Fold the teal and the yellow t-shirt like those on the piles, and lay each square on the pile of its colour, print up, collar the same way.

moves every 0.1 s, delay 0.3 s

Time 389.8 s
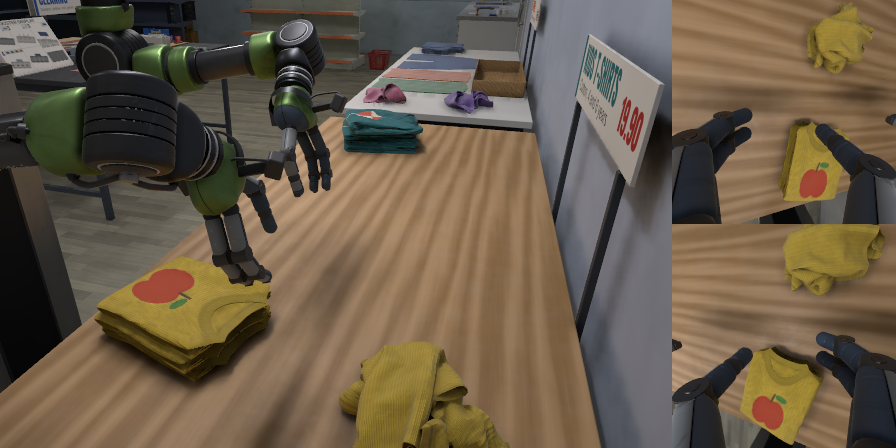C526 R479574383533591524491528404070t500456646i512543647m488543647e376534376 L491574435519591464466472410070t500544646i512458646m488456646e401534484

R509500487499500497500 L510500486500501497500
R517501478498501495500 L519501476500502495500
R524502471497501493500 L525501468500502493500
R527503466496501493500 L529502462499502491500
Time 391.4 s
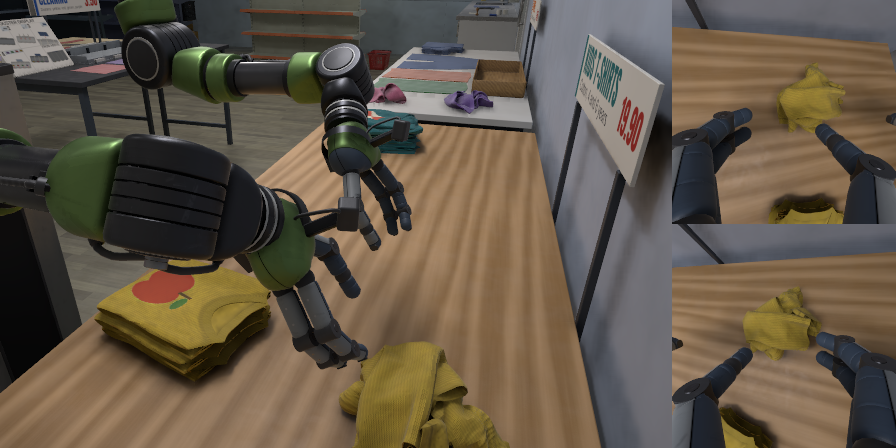C526 R507577349555582512495518402070t500456646i512543647m488543647e398529364 L521577398541583461453483413070t500544646i512458646m488456646e428530471

hold
hold
hold
hold
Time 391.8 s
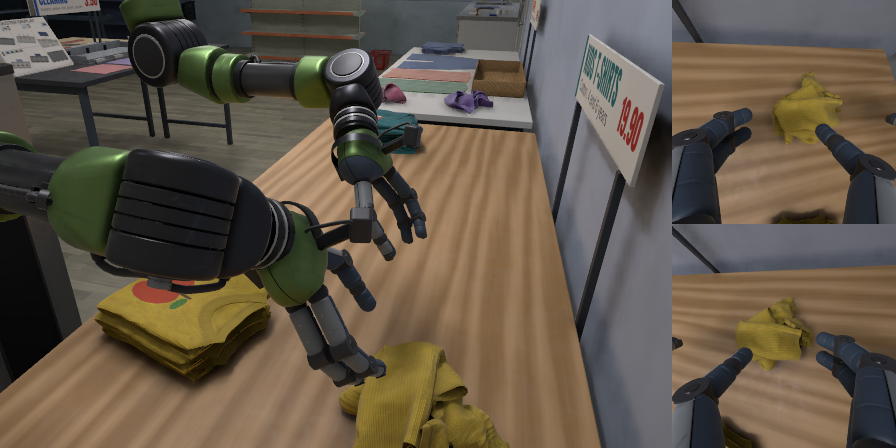C526 R509577347557581511495517402070t500456646i512543647m488543647e399529363 L523577395543581460452483414070t500544646i512458646m488456646e430529470

hold
R500499502
hold
hold
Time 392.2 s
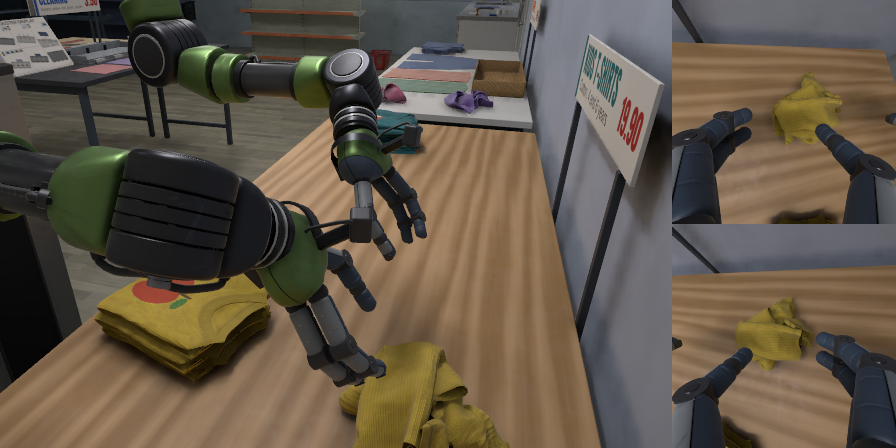C526 R509577347557581511495517402070t500456646i512543647m488543647e399529363 L523577395543581460452483414070t500544646i512458646m488456646e430529470

R499499501
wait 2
R499501500 L500501501
R499507501e501508499 L499507501e502507499
R499516501e502516499 L499516501e502516499
R499526501e502524499 L499526501e502524499
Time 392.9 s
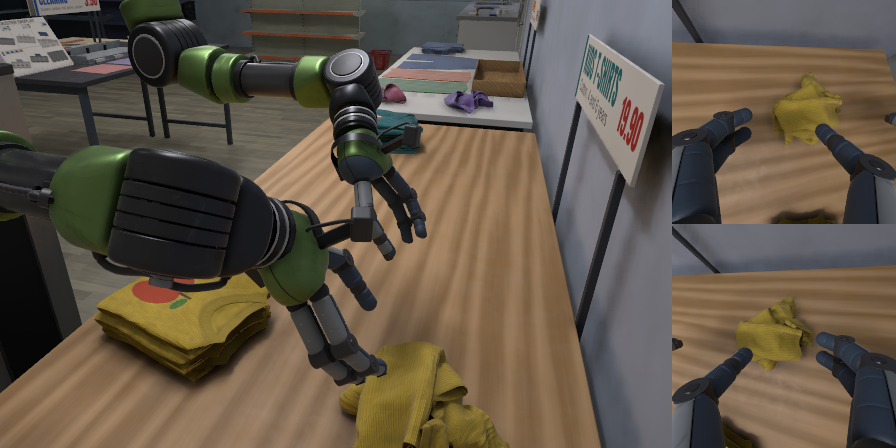C526 R509577347557581511495517402070t500456646i512543647m488543647e399529363 L523577395543581460452483414070t500544646i512458646m488456646e430529470

R499532501e502527499 L499532500e502527499
R499532500e502527499 L500532500e502527499
R499529500e502527499 L499529500e502527499
R499526500e502527499 L499527501e501527499
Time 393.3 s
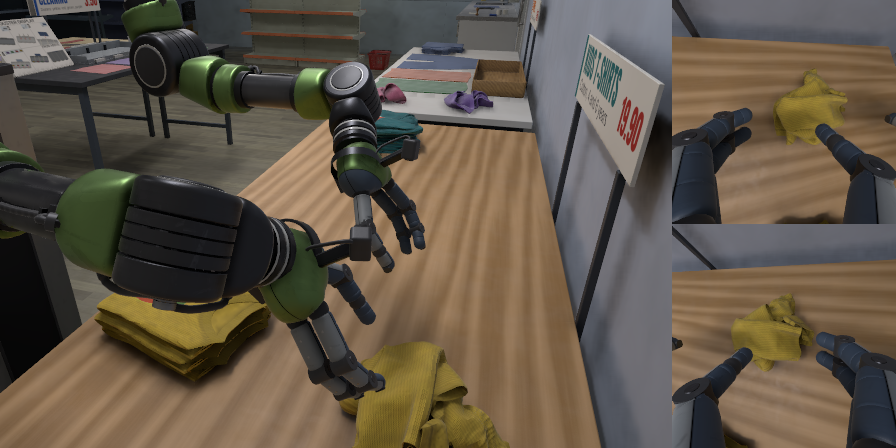C526 R509584347557581511495517402070t500456646i512543647m488543647e399535363 L523584395543581460452483414070t500544646i512458646m488456646e430535470

R499524501e501527499 L499524501e501527499
R499519501e501527500 L499519501e501527500
L499511501
hold
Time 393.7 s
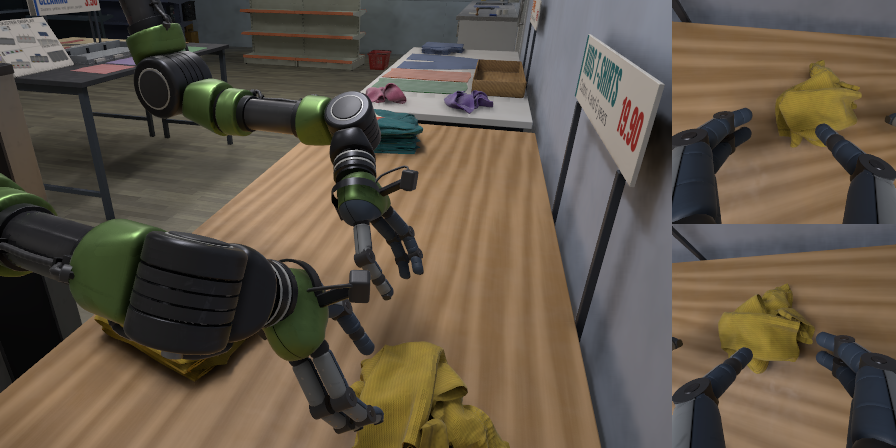C526 R509594347557581511495517402070t500456646i512543647m488543647e399544363 L523594395543581460452483414070t500544646i512458646m488456646e430544470

hold
hold
R500501501498497500500t500504499i500495500m500495500
R501502501496494501500t500511499i500488500m500488500
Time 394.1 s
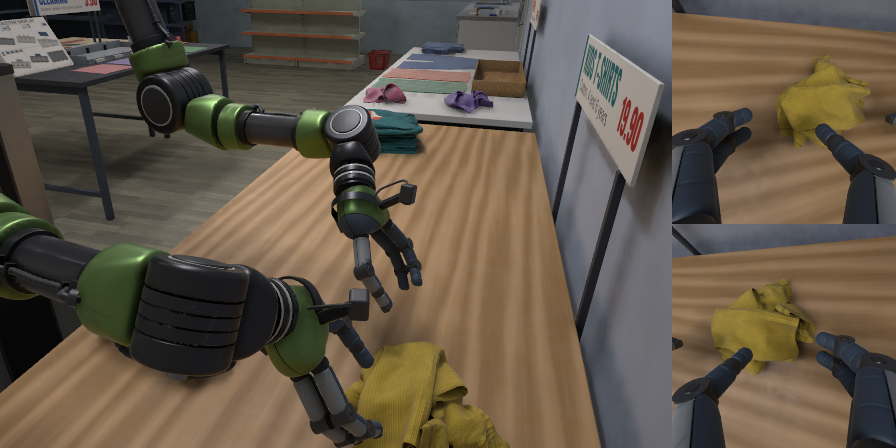C526 R509596347557581511495517402070t500456646i512543647m488543647e399549363 L523597395543581460452483414070t500544646i512458646m488456646e430549470

R503503501493490501500t500512500i500488500m500488500
R503504501491486502500t500512500i500488500m500488500
R503505502489484502500t500512500i500488500m500488500
R504504502488483503500t500505500i500496500m500496500
R504505502488483503500t500509497i500493498m500493498
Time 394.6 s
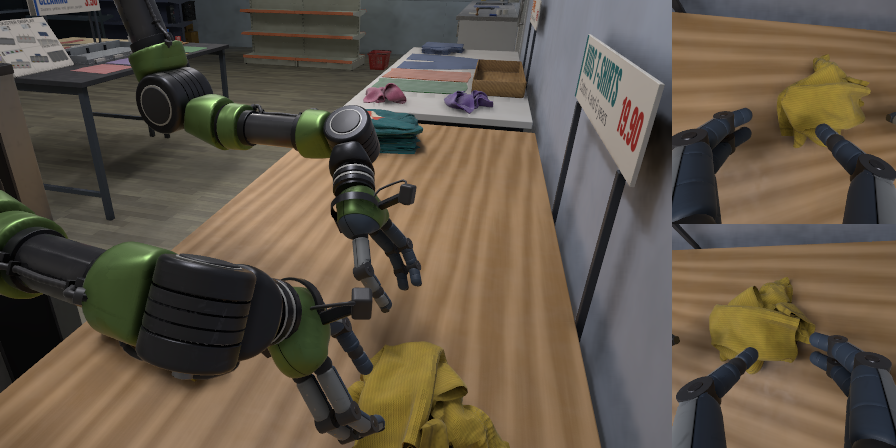C526 R510597347556582511501512401049t500466645i512532647m488533647e402548362 L523597395543581460452483414070t500544646i512458646m488456646e430549470

R504504502488483503500t500503500i500497500m500497500
R504505503488482503500t500504500i500496500m500496500
R504505502488482502500t500500501i500500501m500500501
R504505502489482502500t500512496i500490497m500491497
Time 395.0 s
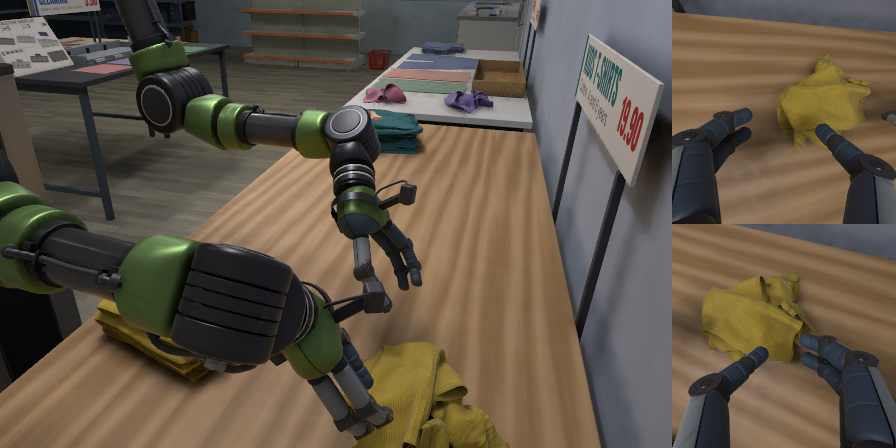C526 R511599347552585510520499402030t500477644i512523646m488524646e408545361 L523597395543581460452483414070t500544646i512458646m488456646e430549470

R504505502489483502500t500501500i500498500m500498500
R504504502488483503500t500507498i500494498m500494498
R504504502488483503500t500495502i500503501m500502501
R504505503488483503500i500503501m500502501
